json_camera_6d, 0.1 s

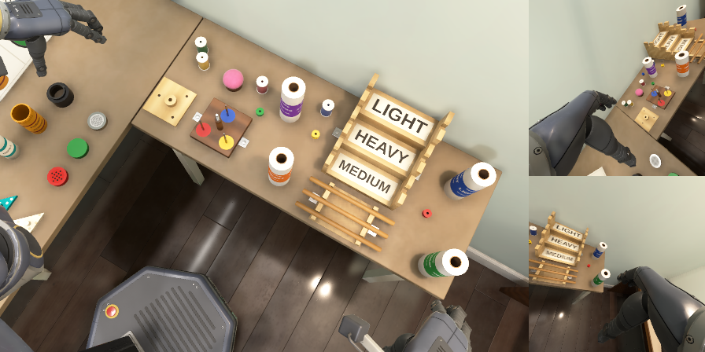R 221 235 670, 0 25 97, 81 -57 15, 96, tips 15 -12 123, 21 106 124, 4 106 125, -13 107 122, -28 104 102. L -341 -216 783, 0 25 97, -81 57 -15, 96, tips 15 12 123, 21 -106 124, 4 -106 125, -13 -107 122, -28 -104 102. Base. Camera 1080, 0 -25 -97
{"right": {"position": [0.221, 0.235, 0.670], "rotation": [-0.590, -0.782, 0.201, 0.808, -0.570, 0.150], "gripper": 0.096, "thumb": [0.015, -0.012, 0.123], "index": [0.021, 0.106, 0.124], "middle": [0.004, 0.106, 0.125], "ring": [-0.013, 0.107, 0.122], "little": [-0.028, 0.104, 0.102]}, "left": {"position": [-0.341, -0.216, 0.783], "rotation": [0.590, 0.782, -0.202, -0.808, 0.570, -0.150], "gripper": 0.096, "thumb": [0.015, 0.012, 0.123], "index": [0.021, -0.106, 0.124], "middle": [0.004, -0.106, 0.125], "ring": [-0.013, -0.107, 0.122], "little": [-0.028, -0.104, 0.102]}, "base": [0.000, 0.000, 0.000]}

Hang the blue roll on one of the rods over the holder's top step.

{"right": {"position": [0.221, 0.234, 0.669], "rotation": [-0.590, -0.782, 0.201, 0.807, -0.571, 0.149], "gripper": 0.096, "thumb": [0.015, -0.012, 0.123], "index": [0.021, 0.106, 0.124], "middle": [0.004, 0.106, 0.125], "ring": [-0.013, 0.107, 0.122], "little": [-0.028, 0.104, 0.102]}, "left": {"position": [-0.342, -0.217, 0.783], "rotation": [0.590, 0.782, -0.202, -0.808, 0.571, -0.149], "gripper": 0.096, "thumb": [0.015, 0.012, 0.123], "index": [0.021, -0.106, 0.124], "middle": [0.004, -0.106, 0.125], "ring": [-0.013, -0.107, 0.122], "little": [-0.028, -0.104, 0.102]}, "base": [0.001, -0.002, 0.003]}
